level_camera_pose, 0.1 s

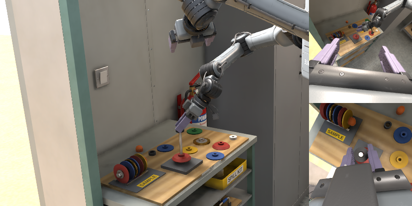R 57 645 1687, -66 75 3, 4 0 100, 34. L 86 222 1244, -8 54 84, 99 -9 14, 94. Base. Camera 835, -2 30 95, 100 7 0
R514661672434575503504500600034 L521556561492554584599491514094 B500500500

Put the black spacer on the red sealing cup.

R514669672434575502504500600000
